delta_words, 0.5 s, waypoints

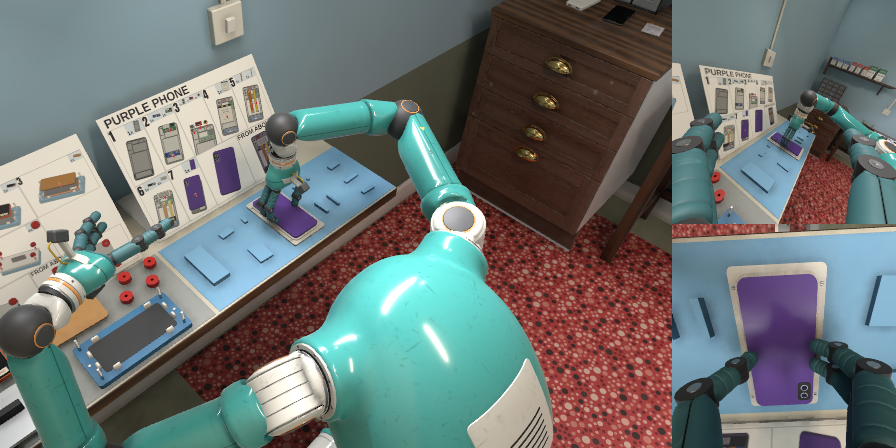R -87 937 955, -2 100 1, -70 -1 -72, 55, tips 0 -37 146, 12 35 146, -12 35 146. L -315 677 640, 34 7 94, 90 -31 -30, 126, tips 0 75 145, 12 -74 147, -12 -74 147. Base. Camera 967, 3 72 70, 100 -4 0

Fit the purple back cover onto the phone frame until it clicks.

R right 2 up 10 tipaway 0 open 14t500494500i500507500m500507500 L left 1 B500500500
